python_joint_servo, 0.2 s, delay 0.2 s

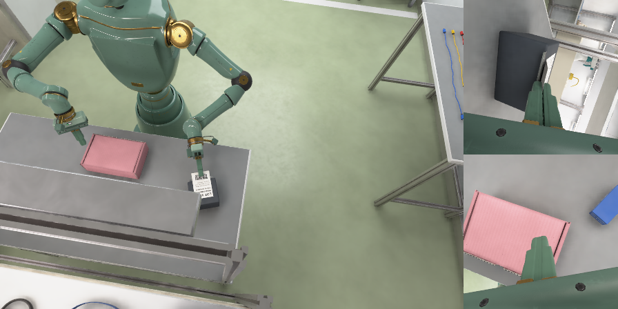R joints 86 31 -72 102 99 -101 -113, 548 -80 184, 36 23 -91, 52 -85 -1, 0. L joints 42 65 -63 111 4 -73 27, 566 404 85, 90 32 -30, 28 10 95, 0. Torso joints 333. Base. Camera 1007 561 1272, -42 -3 -91, -16 99 4
right.servo_j([1.499, 0.535, -1.250, 1.772, 1.734, -1.756, -1.967])
right.gripper.move(0.000)
left.servo_j([0.733, 1.130, -1.096, 1.944, 0.061, -1.272, 0.478])
left.gripper.move(0.000)
torso.move(0.333)
base.move(0.000, 0.000, 0.000)

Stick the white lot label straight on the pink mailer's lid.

right.servo_j([1.497, 0.548, -1.244, 1.771, 1.738, -1.754, -1.983])
left.servo_j([0.766, 1.160, -1.067, 1.993, 0.142, -1.292, 0.430])
